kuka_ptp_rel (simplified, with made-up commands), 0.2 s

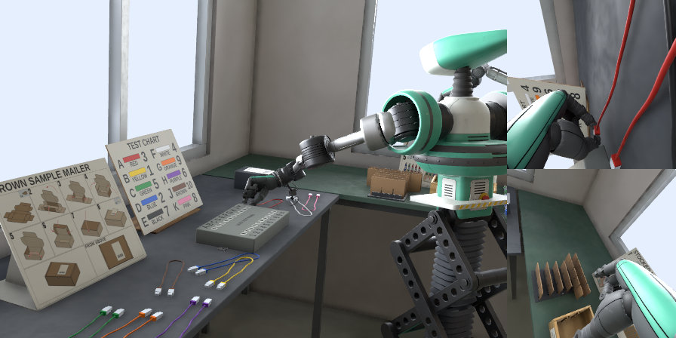R joints 60 98 -29 124 93 -71 37, 426 -339 361, 5 13 -99, 100 -5 4, 72, tips 15 -12 123, 15 106 124, 6 44 75, -10 40 66, -21 39 60. L joints 65 36 -83 62 12 -92 52, 564 440 25, -38 70 -60, -85 -52 -7, 0, tips 13 -37 124, 17 -58 127, 7 -44 64, -10 -41 57, -22 -41 52. Torso joints 261. Base. Camera -1364 1530 635, 85 -49 -21, -49 -87 6

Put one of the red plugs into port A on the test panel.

R: PTP_REL {A1 -0.08, A2 -0.29, A3 0.09, A4 -0.10, A5 -0.20, A6 -0.19, A7 0.05}
L: PTP_REL {A1 0.06, A2 -0.17, A3 0.05, A4 -0.40, A5 0.00, A6 0.20, A7 -0.16}
L: GRIP(0.1)
L: SET_thumb({thumb_x 0.7, thumb_y 4.3, thumb_z 1.1})
L: SET_index({index_x -0.9, index_y -3.8, index_z 2.0})
L: SET_middle({middle_x 0.0, middle_y -0.2, middle_z 1.3})
L: SET_ring({ring_x 0.2, ring_y -1.8, ring_z -0.8})
